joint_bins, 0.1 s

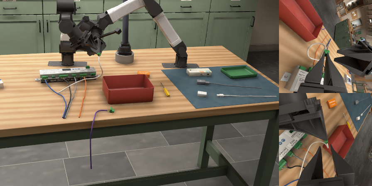R joints 2 -3 106 72 52 23, 292 -173 168, 4 61 -79, 31 74 59, 26. L joints 85 37 82 33 155 -70, 274 -144 145, 92 -12 -38, 21 -67 72, 6. Camera 1971 -198 762, -89 13 -43, 12 99 6

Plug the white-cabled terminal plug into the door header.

130 132 128 127 126 127 88 128 128 128 128 128 128 0
